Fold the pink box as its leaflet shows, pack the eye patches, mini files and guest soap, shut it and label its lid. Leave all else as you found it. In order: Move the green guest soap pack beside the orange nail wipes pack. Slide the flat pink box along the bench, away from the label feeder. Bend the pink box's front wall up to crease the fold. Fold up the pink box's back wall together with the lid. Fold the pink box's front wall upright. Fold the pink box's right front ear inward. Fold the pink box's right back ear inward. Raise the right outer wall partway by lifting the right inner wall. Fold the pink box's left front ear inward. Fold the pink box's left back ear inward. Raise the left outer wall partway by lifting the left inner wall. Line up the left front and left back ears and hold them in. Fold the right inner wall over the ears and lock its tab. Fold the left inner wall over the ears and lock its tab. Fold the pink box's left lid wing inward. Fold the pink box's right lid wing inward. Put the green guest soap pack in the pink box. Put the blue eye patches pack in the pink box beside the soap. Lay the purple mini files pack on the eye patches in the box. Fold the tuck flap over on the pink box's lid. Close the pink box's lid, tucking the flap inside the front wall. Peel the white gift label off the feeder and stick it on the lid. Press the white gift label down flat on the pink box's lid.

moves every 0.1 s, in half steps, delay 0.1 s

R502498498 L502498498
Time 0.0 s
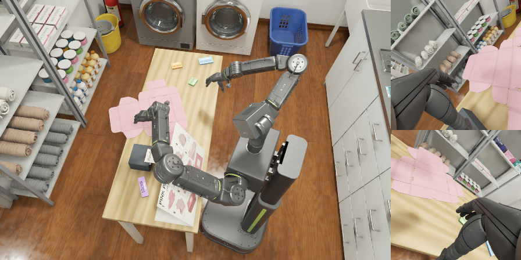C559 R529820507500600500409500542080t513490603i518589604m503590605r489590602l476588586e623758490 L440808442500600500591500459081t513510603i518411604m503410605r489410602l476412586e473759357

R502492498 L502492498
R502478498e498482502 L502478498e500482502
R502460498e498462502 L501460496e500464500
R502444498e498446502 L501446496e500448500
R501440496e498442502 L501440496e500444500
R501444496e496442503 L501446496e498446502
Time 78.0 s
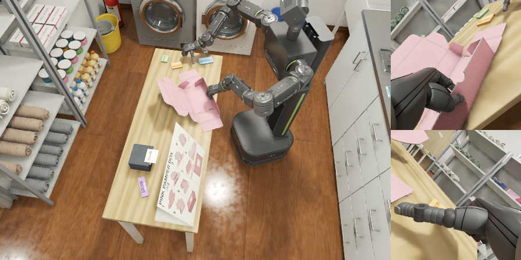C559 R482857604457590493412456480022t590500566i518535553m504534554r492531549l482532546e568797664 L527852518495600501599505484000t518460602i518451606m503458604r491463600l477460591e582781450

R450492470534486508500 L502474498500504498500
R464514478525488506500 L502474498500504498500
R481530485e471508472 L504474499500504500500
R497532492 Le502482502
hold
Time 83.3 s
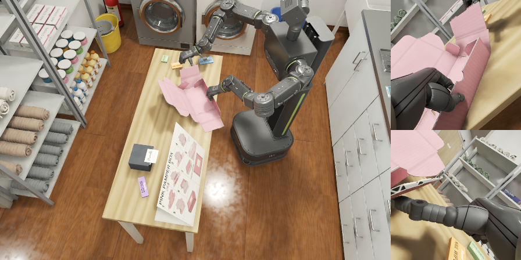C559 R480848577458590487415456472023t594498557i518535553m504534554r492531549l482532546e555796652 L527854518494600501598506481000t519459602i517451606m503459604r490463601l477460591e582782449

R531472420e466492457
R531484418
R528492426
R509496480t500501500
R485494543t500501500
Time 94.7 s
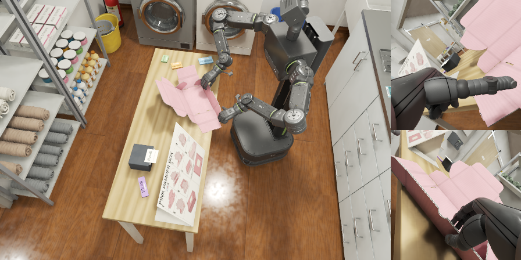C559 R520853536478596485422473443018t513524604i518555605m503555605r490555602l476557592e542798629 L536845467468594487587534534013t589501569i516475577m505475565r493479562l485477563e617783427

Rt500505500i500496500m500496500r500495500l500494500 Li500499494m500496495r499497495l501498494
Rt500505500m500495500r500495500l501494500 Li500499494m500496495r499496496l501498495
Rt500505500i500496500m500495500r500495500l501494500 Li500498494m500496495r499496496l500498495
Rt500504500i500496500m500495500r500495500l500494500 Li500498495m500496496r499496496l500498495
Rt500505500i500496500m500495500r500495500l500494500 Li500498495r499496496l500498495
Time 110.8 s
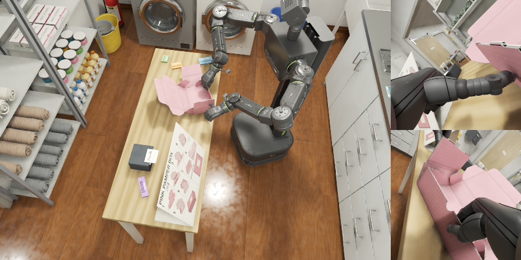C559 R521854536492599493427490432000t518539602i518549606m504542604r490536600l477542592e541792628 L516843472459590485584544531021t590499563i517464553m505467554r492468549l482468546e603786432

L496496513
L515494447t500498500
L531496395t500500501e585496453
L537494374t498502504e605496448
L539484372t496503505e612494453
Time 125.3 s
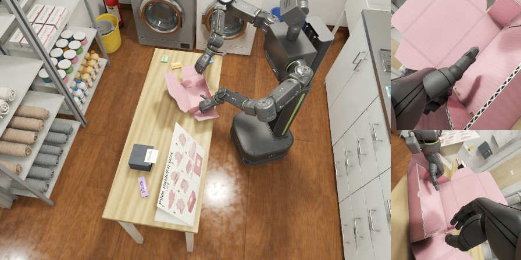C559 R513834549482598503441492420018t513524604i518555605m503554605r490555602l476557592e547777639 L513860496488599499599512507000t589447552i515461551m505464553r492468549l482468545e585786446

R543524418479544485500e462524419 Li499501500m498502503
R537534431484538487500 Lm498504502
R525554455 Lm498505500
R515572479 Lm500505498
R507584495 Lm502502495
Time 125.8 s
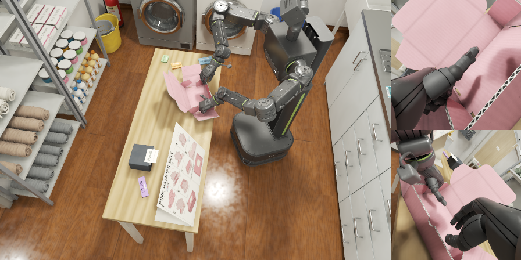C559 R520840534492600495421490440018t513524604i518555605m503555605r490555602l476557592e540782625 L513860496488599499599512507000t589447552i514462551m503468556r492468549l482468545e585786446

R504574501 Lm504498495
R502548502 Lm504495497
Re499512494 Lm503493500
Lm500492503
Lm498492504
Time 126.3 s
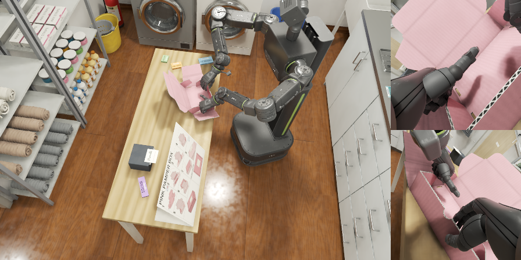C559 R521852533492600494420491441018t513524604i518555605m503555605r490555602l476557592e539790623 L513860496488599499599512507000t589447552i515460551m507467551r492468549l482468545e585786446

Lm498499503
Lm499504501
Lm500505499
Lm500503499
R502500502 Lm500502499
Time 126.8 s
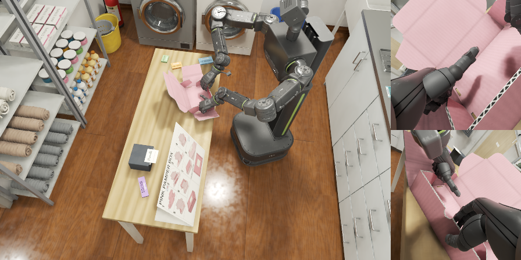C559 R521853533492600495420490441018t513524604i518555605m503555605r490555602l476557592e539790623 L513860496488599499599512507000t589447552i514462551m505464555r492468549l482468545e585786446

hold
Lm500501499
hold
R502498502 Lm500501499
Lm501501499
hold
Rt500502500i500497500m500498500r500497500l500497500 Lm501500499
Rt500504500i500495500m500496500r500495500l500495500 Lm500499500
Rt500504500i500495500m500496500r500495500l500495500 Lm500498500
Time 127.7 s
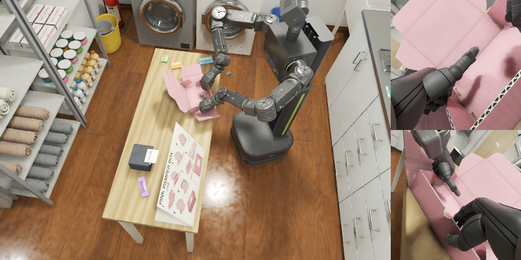C559 R521853533492600494420490441017t513524604i518554605m503554605r490554602l476557592e539790623 L513860496488599499599512507000t589447552i514462551m505467553r492468549l482468545e585786446

Rt500504500i500495500m500496500r500495500l501495500
Rt500504500i500495500m500495500r500495500l501495500
Rt500499500i500495500r500495500l500495500 Lm499499501
Ri500494500m500495500r500495500l500495500 Lm499500501
Rm500495500l500496500 Lm500501501
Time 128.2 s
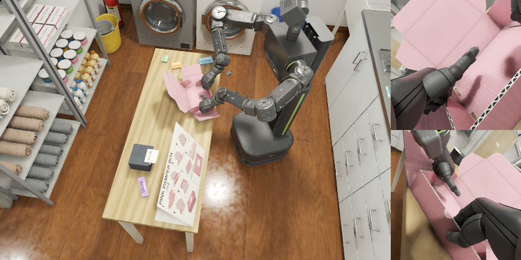C559 R521853533492600494420490441005t513529605i518546606m503547605r490546602l477548592e539790623 L513860496488599499599512507000t589447552i514462551m504465554r492468549l482468545e585786446

Rt500502500i500498499m500501500r500496500l500495500 Lm500501500
Rt502520493i499490495m500497498r500496500 L502498502m501501499
Rt504535482i498483490m501493495
Rt506542472i498478486m501490494
Rt506542470i498474482m501492495
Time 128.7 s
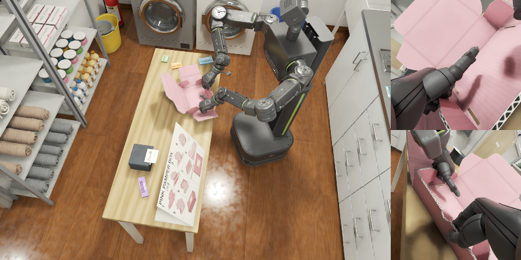C559 R521853533492600494420490441000t514530604i518543606m504541603r490540603l476542592e539790623 L513861496488599499599512507000t589447552i514462551m504466554r492468549l482468545e585787446

Ri497471480m500492495
Rt505540471i497468480m501490495r500499500l500498500
R502500500500500500500
Rm500489494
hold
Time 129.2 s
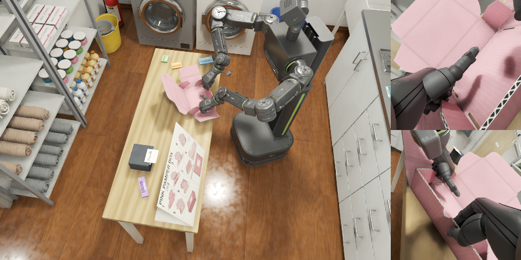C559 R521853533492600494420490441000t515534603i518545606m504541603r490539603l476540592e539790623 L513861496488599499599512507000t589447552i514462551m505466554r492468549l482468545e585787446

hold
R502504502 L502496500
R502510502
R502514502 L502494500
R502516502500500500500 L498488500
R504518501498500502500t504539471i497468479m500489493 L485468494
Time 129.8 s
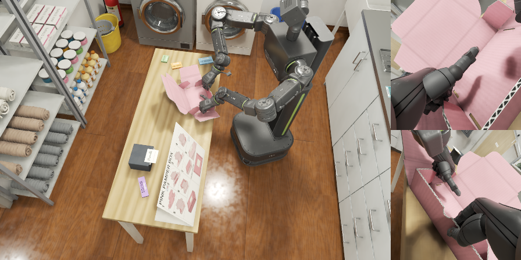C559 R521853533492599494420490441000t515534603i518544606m504541603r490538603l476540592e539791623 L513860496488599499599513507000t589447552i514462551m505466554r492468549l482468545e585786445

R507516503496500503500 L467444487
R509516503497500505500t506541468i497470482m500490495 L455426483
R509516503497500505500 L452420482e496450511
L463438486
hold
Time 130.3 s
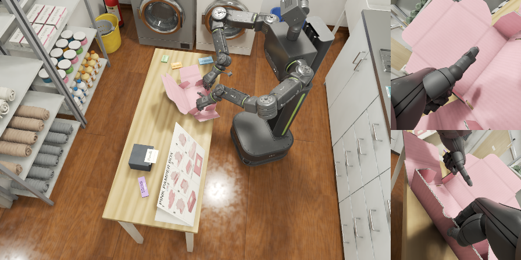C559 R522853534488599491420486441000t515534603i518545606m504541603r490538603l476540592e540792624 L507850494488599499599512507000t589447552i514462551m505466554r492468549l482468545e585781446

R504514501
hold
hold
hold
hold
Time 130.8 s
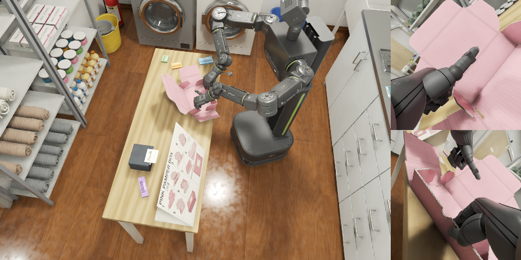C559 R522853534487599491420484442000t515534603i518545606m504541604r490538603l476540592e540793625 L505846493488599499599512507000t589447552i514462551m505466554r492468549l482468545e585778447

hold
hold
L502500498
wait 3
R498514498 L502508498501490494500
R496514499 L504516497502482488500
R491514497 L503524495503474481500
R491514497 L503528495505472479500
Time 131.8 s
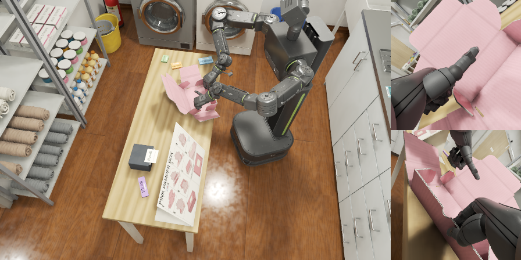C559 R522853534487599491420484442000t515534603i518545606m504541603r490538603l476540592e540793624 L505847493490599499599510511000t589447552i514462551m505466554r492468549l482468545e584778447

R491514497 L502530498
L504534499
L511530502499496496500
L519526505500498498500
L525522506
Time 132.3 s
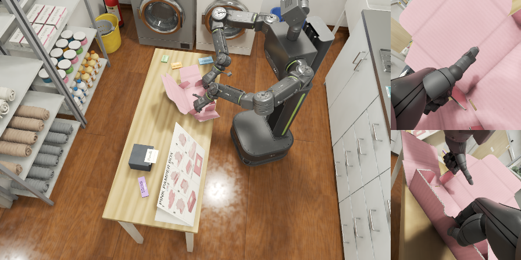C559 R521853533488599491420485442000t515535603i518545606m504541604r490538603l476540592e540793624 L506852493499600500597501523000t589447552i514462551m505466554r492468549l482468545e582780450

L528522507e503506495
L528524507e503506495
L528526507m500499500e502504498
L523522506e503508495
L519518505e503508495
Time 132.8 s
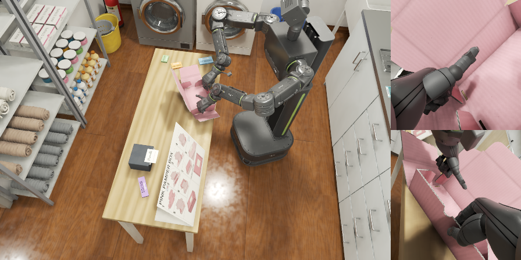C559 R521853533488599491420485442000t515535603i518545606m504541604r490538603l476540592e540793624 L511856494499600500597501524000t589447552i514462551m505466554r492468549l482468545e582782449

L513516504e502506498
L509514503e500504500
Re499500494 L506510501e498504502
Lm500501500e500504500
L502504500
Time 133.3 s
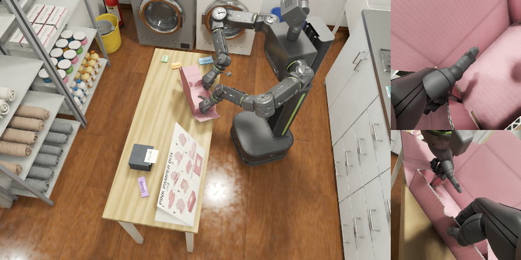C559 R521853533488599491420485442000t515535603i518545606m504541604r490538603l476540592e540793624 L514859495499600500597501524000t589447552i514462551m505466554r492468549l482468545e582783449

Lm500501499
L500502500
hold
Lm500500499
R500514500
R500512498 Lm500499500
R498512498 L502502500
R498510498 Lm501499500
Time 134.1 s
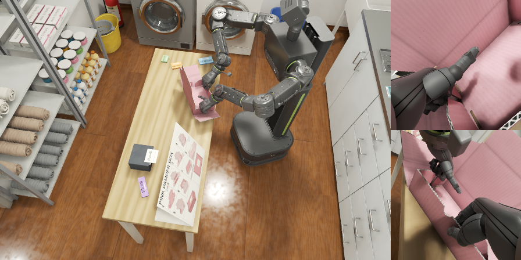C559 R521853533488599491420485442000t515535603i518545606m504541604r490538603l476540592e540792624 L514860495500600500597500524000t589447552i514462551m504466553r492468549l482468545e583783449

Lm501499500
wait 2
R500500500500500500500 Lm500500499
Lm499501499
Lm499502499
Lm499502500
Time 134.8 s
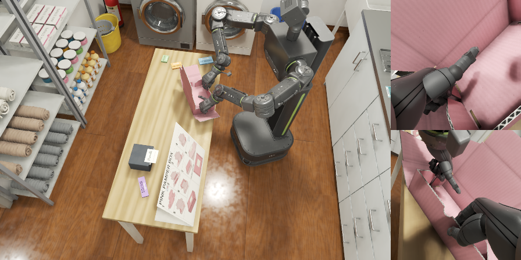C559 R520853533488599491420485442000t515535603i518545606m504541604r490538603l476540592e540792624 L514860495500600500597500524000t589447552i514462551m505466553r492468549l482468545e583783449

R502500500
Lm500500501
Lm501499500
Lm501498500
R502498500 Lm501497500
Lm501497500
hold
Lm501500500
Rt504534476i497475486m500491494 Lm500502500
Rt501515494i499490496m500496498 Lm499503500
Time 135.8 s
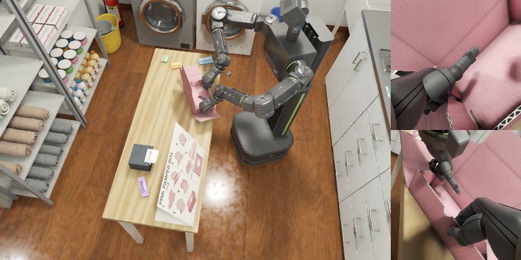C559 R520853533488599491420485442000t515535603i518545606m504541604r490539603l476540592e540792624 L514860495500600500597500524000t589447552i514461551m505464554r492468549l482468545e583783449

Rt500499500i500501500m501500500 Lm498504500
Rt500499500m502501500r500502500l500502500 L502500502
Rt500499499i500501500m500502500r500503500l500503500 Lm498502499
Rt500499499i500502500m500503500r500504500l500503500 Lm500500498
Rt500497499i500506499m500506500r500506500l500506500 Lm501497498
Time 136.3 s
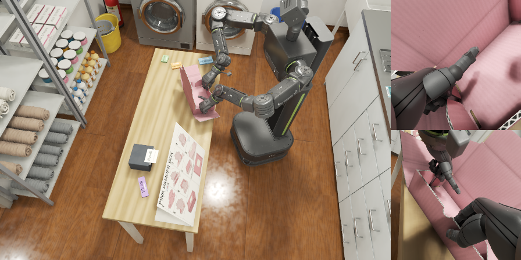C559 R520853533488599491420485442001t515531603i518547607m505543604r490540603l477541592e540792624 L514860495500600500597500524000t589447552i514462551m503469554r492468549l482468545e583783449

Rt499490501i500511499m500512501r500514500l500516500 Lm502495498
Rt498487501m499511501l500513500 Lm502494499
Rt498489502m499508501r500509500l500508500 Lm502496500
Rt498496501r500506500l501505500 Lm501499502
Rt499502500 Lm500503503
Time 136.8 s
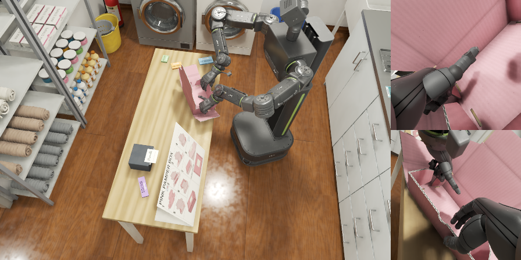C559 R520853533488599491420485442026t514519604i518558605m504556605r490555602l476556592e540792624 L514860495500600500597500524000t589447552i515461551m505463552r492468549l482468545e583783449

Lm499505503
Rt500503500i500499500l500501500 Lm498506501
Rt500503500 Lm498507500
Lm498505497
Lm500501495
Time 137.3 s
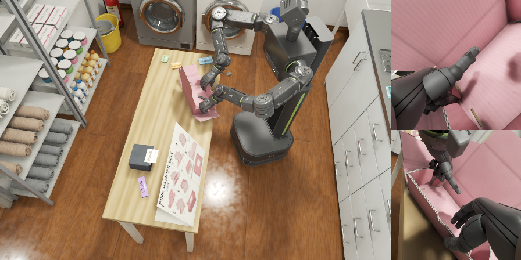C559 R520853533488599491420485442025t512520605i518558605m504557605r490558602l477560592e540792624 L514860495500600500597500524000t589447552i514462551m504469556r492468549l482468545e583783449

Rt500503500 Lm501496495
Lm502494499
Lm502493501
Lm502492503
Lm501494504
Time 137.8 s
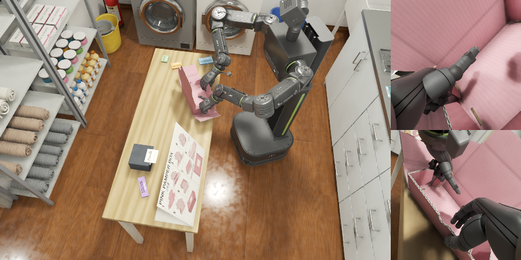C559 R520853533488599491420485442023t512522605i518557605m504557605r490558602l477560592e540792624 L514860495500600500597500524000t589447552i514461551m505465552r492468549l482468545e583783449

Rt501500499 Lm500498504
Lm499504504
Lm497507500
Ri500499500m500499500r500499500 Lm496509497
R503502504498500502500t500503501i500494500m500495500r500494500l500495500 Lm496508496
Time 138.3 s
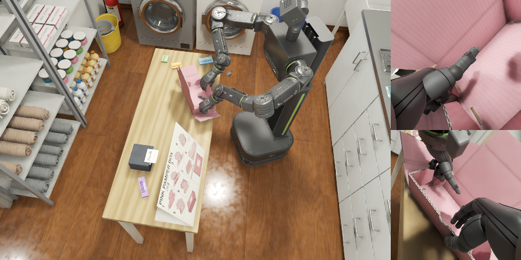C559 R520853533488599491420485442023t513522604i518557605m504557605r490558602l477560592e540792624 L514860495500600500597500524000t589447552i514462551m504465557r492468549l482468545e583783449

R506506509495498507500 Lm498505493
R508506513492498512500t500498500i500494500m500494500r500494500l500495500 Lm502500492
R511502516491498516500i500494500m500494500r500494500l500495500 Lm505496495
R511498514490498514500i500494500m500494500r500494500l500495500 Lm505493502
Ri500494500m500494500r500494499l500495500 Lm504491504
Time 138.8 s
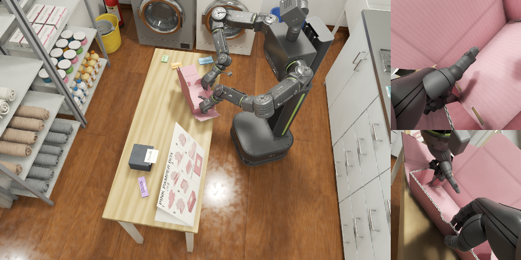C559 R521854535483598487422479442016t513521604i518550606m504550606r490551603l477553592e541794627 L514860495500600500597500524000t589447552i514462551m504470549r492468549l482468545e583783449

Ri500494499m500494499r500494499l500495500 Lm502492504
Rt500508499i499495498m500498499l500494500 Lm499494505
Rt502526492i498488494m500495497 Lm498501503
Rt505540480i498480489m501491494 Lm498504501
Rt507542472i499475485m501488493r500496500l500495500
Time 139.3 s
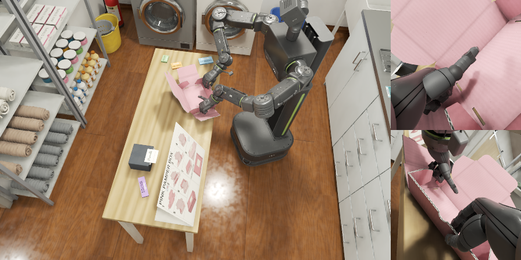C559 R521853536480597485423474442002t513528603i516541604m504543604r490543602l476545592e542796629 L514860495500600500597500524000t589447552i515461552m506462555r492468549l482468545e583783449

Rt506538473i499473482 Lm500503499
Rt505537473i498469480m499487493r500496500
hold
R504500499i497469479 L502498502
Rt504538473
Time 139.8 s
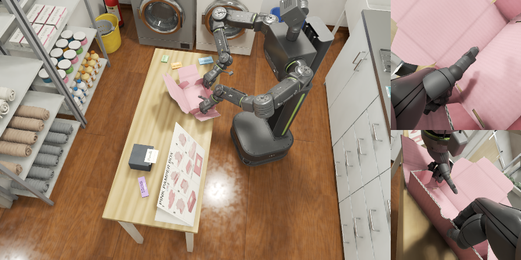C559 R521853536479597484423474442000t515532602i517542605m504539603r490538602l476540592e542796629 L514860495500600500597500524000t589447552i514462551m505466554r492468549l482468545e583783449

hold
hold
R502510500
R502518500502500498500
R496520499507500493500
R487518494510500486500
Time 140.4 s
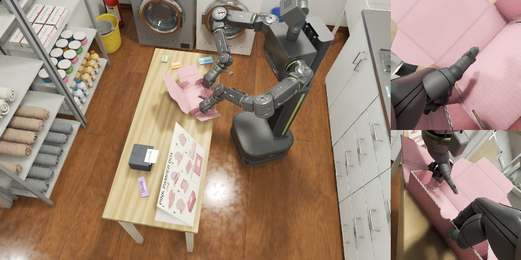C559 R522853536479596484423474442000t515532603i517542605m504539603r490538602l476540592e542796629 L514860496500600500597500524000t589447552i514462551m505466554r492468549l482468545e583783449

R478514492513500482500
R474514490515500479500t505540471i497473483m500490494
R480514491511500484500
R487516494
hold
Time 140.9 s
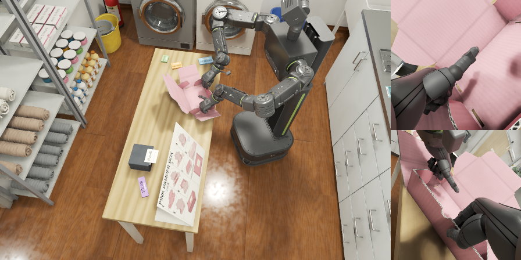C559 R519853535489599491421485440000t516532602i518542605m504539603r490538602l476540592e540792626 L515860496500600500597500524000t589447552i514462551m505466554r492468549l482468545e582783449

hold
hold
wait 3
L499500496
hold
hold
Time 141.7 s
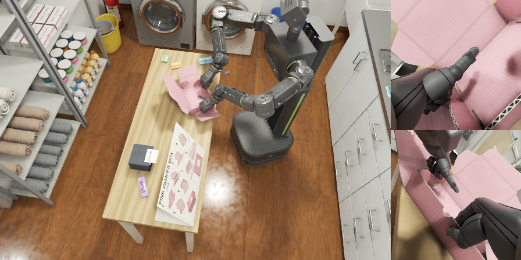C559 R518853535490599492421487440000t516534602i518543606m504540604r490538602l476540592e540791625 L515860496500600500597500524000t589447552i514462551m505466554r492468549l482468545e582783449

hold
hold
L500460500500504500500
L498424500500508502500
L496418499501520506500
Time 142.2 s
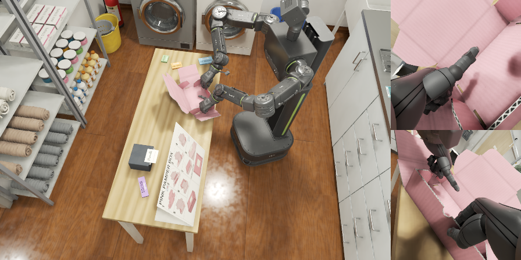C559 R518853535490599492421487440000t516534602i518543606m504540604r490538602l476540592e540791625 L514857495500600500597500523000t589447552i514462551m505466554r492468549l482468545e583783449

L493442497501534508500e529468477
Re498504490 L489470496504544510500
L487486496504548511500
L487494494504548511500
L489498496504548511500
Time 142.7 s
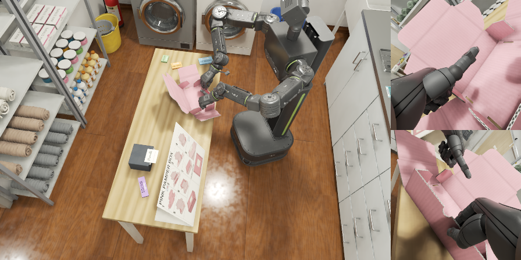C559 R518853535490599492421487440000t516534602i518543606m504540604r490538602l476540592e540791625 L512848495494600502600506499000t589447552i514462551m505466554r492468549l482468545e588776444

L489498496504548511500
L489498496504550511500
L489498494506550511500e509498494
L487498494506550511500e506502497
L485498494504548513500e505512495
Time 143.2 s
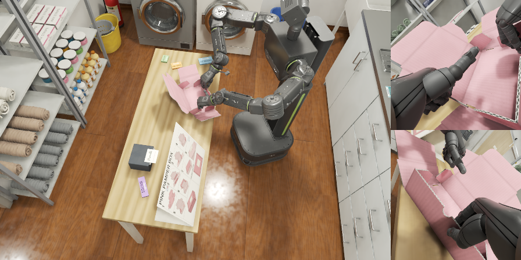C559 R518853535490599492421487440000t516534602i518543606m504540604r490538602l476540592e540791625 L510848495489599508593513466000t589447552i514462551m505466554r492468549l482468545e591776442

L483496495505546515500e506538489
L483498495505546515500
L485498494504548513500
L486500492504550513500
L489498494504548511500
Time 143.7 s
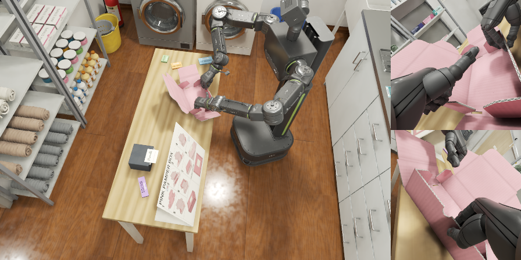C559 R518853535490599492421487440000t516534602i518543606m504540604r490538602l476540592e540791625 L507847494485598515576521439000t589447552i514462551m505466554r492468549l482468545e592784439

L493498495504536510500
hold
hold
hold
hold
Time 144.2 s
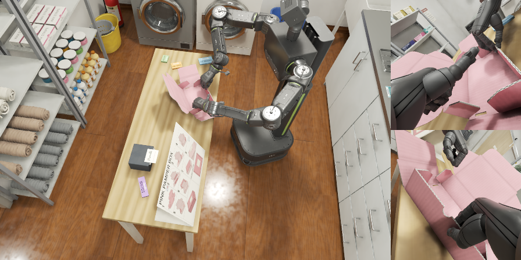C559 R518853535490599492421487440000t516534602i518543606m504540604r490538602l476540592e540791625 L506847494483597520562526426000t589447552i514462551m505466554r492468549l482468545e593795439

hold
R504516499 L502516500
R506514501 L506532499
L510538500
L512534502
L517526505
